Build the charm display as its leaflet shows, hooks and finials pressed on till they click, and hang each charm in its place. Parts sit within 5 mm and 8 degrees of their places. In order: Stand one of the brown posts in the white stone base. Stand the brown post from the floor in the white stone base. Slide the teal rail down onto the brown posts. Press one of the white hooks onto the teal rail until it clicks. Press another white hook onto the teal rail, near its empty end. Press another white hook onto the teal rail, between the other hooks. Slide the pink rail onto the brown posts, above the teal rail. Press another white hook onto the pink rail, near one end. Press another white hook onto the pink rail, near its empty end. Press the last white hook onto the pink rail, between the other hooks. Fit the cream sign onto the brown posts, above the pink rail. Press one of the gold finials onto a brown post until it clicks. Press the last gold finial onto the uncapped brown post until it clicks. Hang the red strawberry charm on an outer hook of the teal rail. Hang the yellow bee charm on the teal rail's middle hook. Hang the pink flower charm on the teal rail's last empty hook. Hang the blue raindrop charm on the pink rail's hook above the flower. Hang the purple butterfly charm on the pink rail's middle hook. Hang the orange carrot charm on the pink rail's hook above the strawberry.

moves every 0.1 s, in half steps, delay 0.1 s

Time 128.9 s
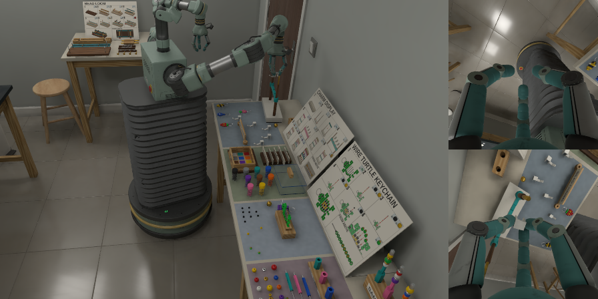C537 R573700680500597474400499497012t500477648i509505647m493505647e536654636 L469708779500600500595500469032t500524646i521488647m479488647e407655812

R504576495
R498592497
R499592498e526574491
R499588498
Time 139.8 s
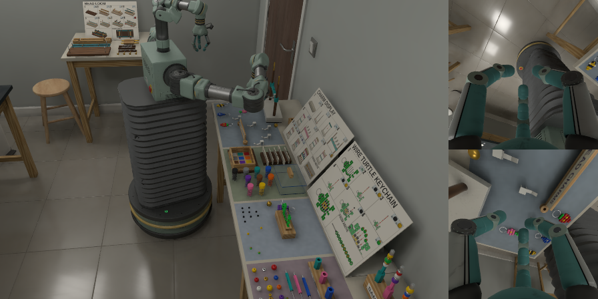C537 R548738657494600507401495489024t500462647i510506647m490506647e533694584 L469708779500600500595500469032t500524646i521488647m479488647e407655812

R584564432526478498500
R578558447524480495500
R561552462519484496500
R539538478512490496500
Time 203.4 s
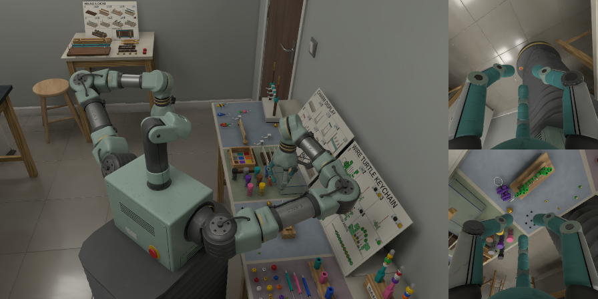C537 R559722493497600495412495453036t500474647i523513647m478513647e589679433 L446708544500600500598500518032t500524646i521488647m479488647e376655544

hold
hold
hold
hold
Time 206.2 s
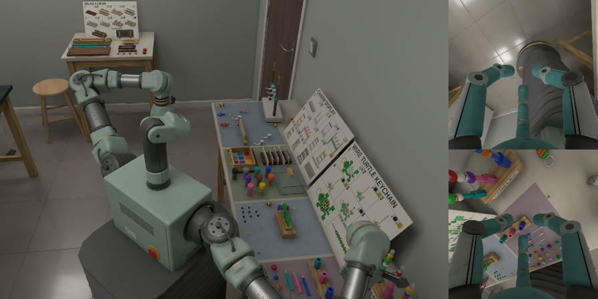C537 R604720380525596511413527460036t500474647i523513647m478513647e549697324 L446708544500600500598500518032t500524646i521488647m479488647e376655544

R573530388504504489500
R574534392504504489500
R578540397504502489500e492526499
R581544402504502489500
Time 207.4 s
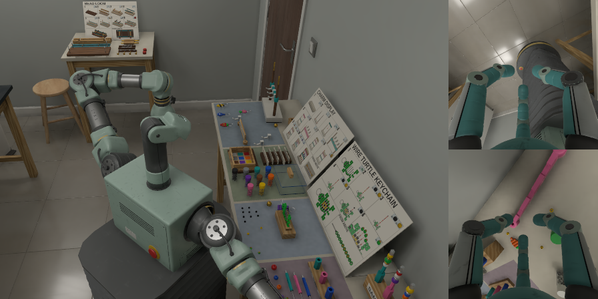C537 R645745334533593516415537463036t500474647i523513647m478513647e556703330 L446708544500600500598500518032t500524646i521488647m479488647e376655544

R531532482
hold
hold
hold
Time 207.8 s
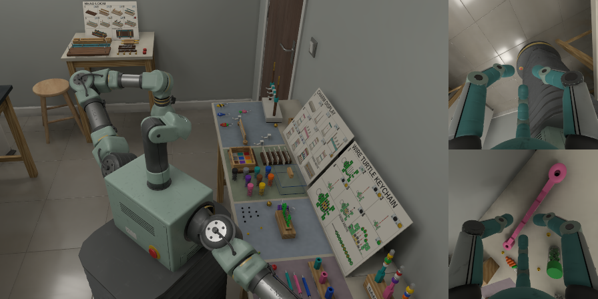C537 R652753329534593515415537463036t500474647i523513647m478513647e564702336 L446708544500600500598500518032t500524646i521488647m479488647e376655544

R497496500
hold
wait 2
R495494504
hold
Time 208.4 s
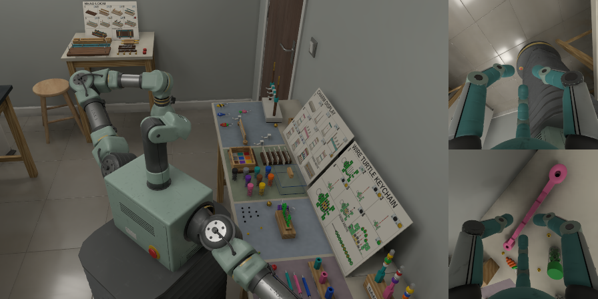C537 R652753329534593515415537463036t500474647i523513647m478513647e564702336 L446708544500600500598500518032t500524646i521488647m479488647e376655544

hold
hold
hold
R500512500
R501528502
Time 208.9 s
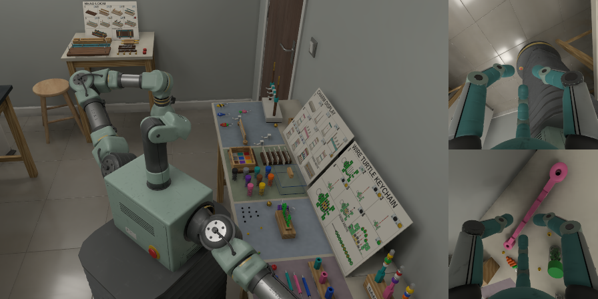C537 R652753330534593515415537463036t500474647i523513647m478513647e563702335 L446708544500600500598500518032t500524646i521488647m479488647e376655544

R501540502e503520508
R500540500
R497536500
R497528500
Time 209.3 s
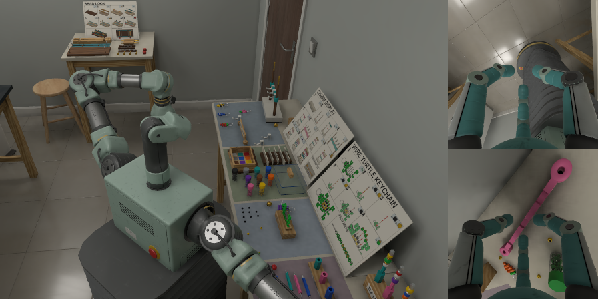C537 R653759330534593515415537463036t500474647i523513647m478513647e564705336 L446708544500600500598500518032t500524646i521488647m479488647e376655544

R497518500
hold
hold
hold
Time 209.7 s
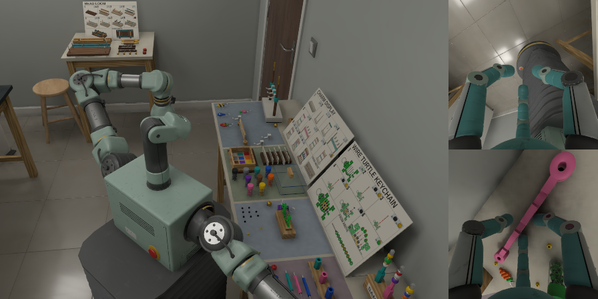C537 R653762330534593515415537463036t500474647i522512646m478512646e564706336 L446708544500600500598500518032t500524646i521488647m479488647e376655544

hold
Rt500506500i496498500m504498500
hold
Rt500506500i496498500m504498500
Rt500506499i496499500m504498500
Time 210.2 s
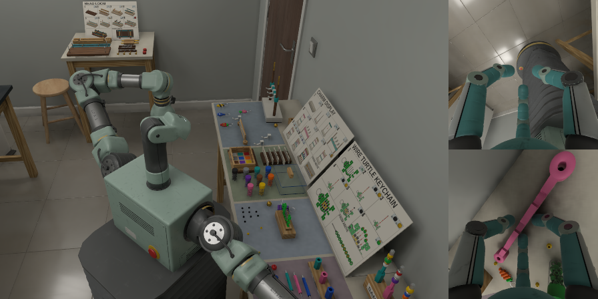C537 R653763330534593515415537463029t500478647i520511646m480511646e564706337 L446708544500600500598500518032t500524646i521488647m479488647e376655544

Rt500506500i496499501m504498501
Rt500505500i496499500m504498500
Rt500499500i496498500m505498500
Ri495497500m505497500
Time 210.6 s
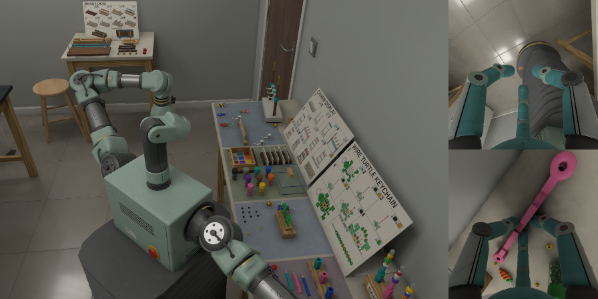C537 R653763330534593515415537463019t500484647i516509647m484509647e564706337 L446708544500600500598500518032t500524646i521488647m479488647e376655544

Rm505497500
Ri496497500m505497500
Ri495497500m505497500
Ri495497500m506497500
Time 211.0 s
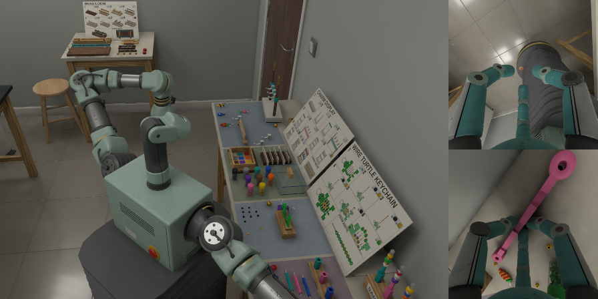C537 R653763330534593515415537463013t500481647i511506647m490506647e564706337 L446708544500600500598500518032t500524646i521488647m479488647e376655544

Ri495497499m506497499
Rm502499499
Rt500508497i492495495m508495494
Rt500514494i485491490m515490489
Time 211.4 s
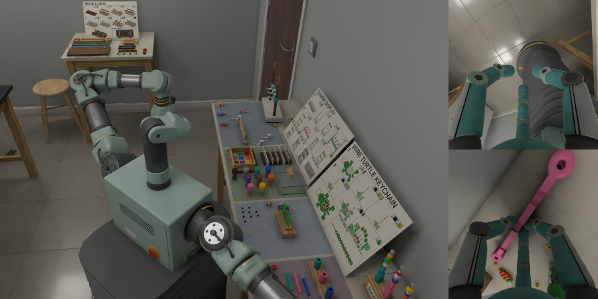C537 R653763330534593515415537463008t500480647i507505647m493504647e564706337 L446708544500600500598500518032t500524646i521488647m479488647e376655544

Rt500518491i480488485m520488485
hold
hold
hold
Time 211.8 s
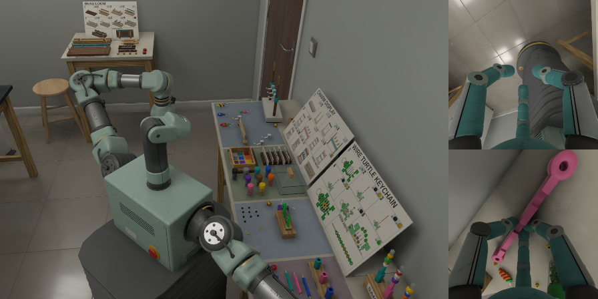C537 R653763330534593515415537463004t500483646i506504646m495504646e564706336 L446708544500600500598500518032t500524646i521488647m479488647e376655544

R497476500
R496454501
R490428507
R479416518
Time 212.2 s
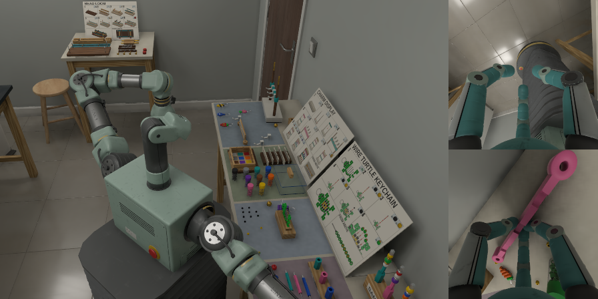C537 R653760330534593515415537463004t500483646i506504646m495504646e564705336 L446708544500600500598500518032t500524646i521488647m479488647e376655544

R462410536e462490469
R442408553e450502463
R430414570
R423420580
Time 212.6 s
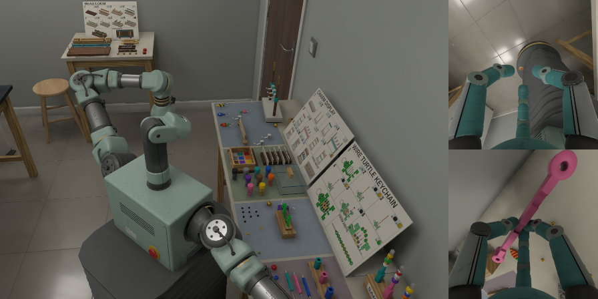C537 R646744336535593515415538463004t500483646i506504646m495504646e556703329 L446708544500600500598500518032t500524646i521488647m479488647e376655544

R420430590
R420436597e467498480
R421444602e478500487
R424448605e491498494
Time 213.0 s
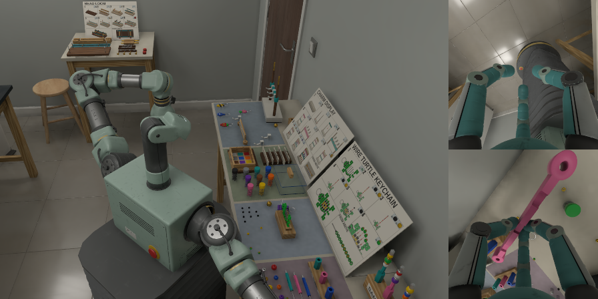C537 R635734349535593514415538463004t500483646i506504646m495504646e550702325 L446708544500600500598500518032t500524646i521488647m479488647e376655544

R426450608499498506500e502484499
R429452608498498507500e519478508
R434454612496496511500e535468516
R438456611494496512500e550468527
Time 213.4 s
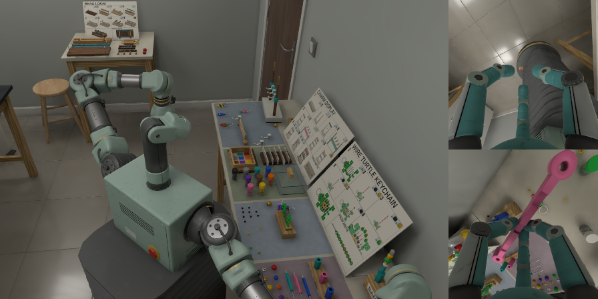C537 R621725368533593513414536463004t500483646i506504646m495504646e550700325 L446708544500600500598500518032t500524646i521488647m479488647e376655544

R441458612495496514500
R444458615495496514500
R445458616495496514500
R447458620495494514500
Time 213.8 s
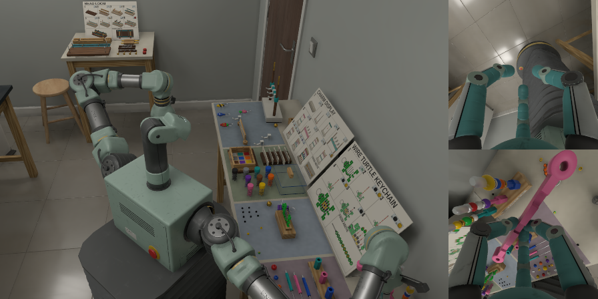C537 R612719385527596511413529460004t500483646i506504646m495504646e557695330 L446708544500600500598500518032t500524646i521488647m479488647e376655544

R450460623495494514500
R454460625495496514500
R456460625494496512500
R459460626494496512500e587468620
